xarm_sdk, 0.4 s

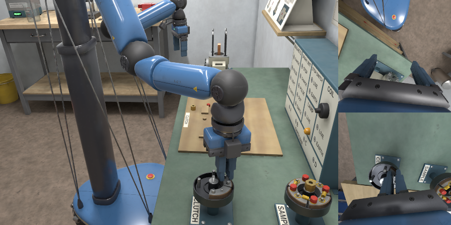R 463 -548 114, 0 0 -100, 94 33 0, 12. L 259 284 154, 0 0 -100, -44 90 0, 94. Base. Camera 438 -1113 593, -15 86 -48, 99 15 -5
right.set_servo_cartesian([462.6, -547.5, 114.0, 180.0, 0.1, 109.4])
right.set_gripper_position(104)
left.set_servo_cartesian([258.6, 284.2, 154.0, 179.9, 0.1, -153.8])
left.set_gripper_position(850)
base.move(0.0, 0.0, 0.0)

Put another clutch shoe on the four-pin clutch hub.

right.set_servo_cartesian([461.6, -547.7, 119.9, 179.9, 0.0, 109.3])
right.set_gripper_position(105)
left.set_servo_cartesian([258.7, 284.1, 153.9, 179.9, 0.1, -153.8])
base.move(-0.2, 0.1, 0.0)
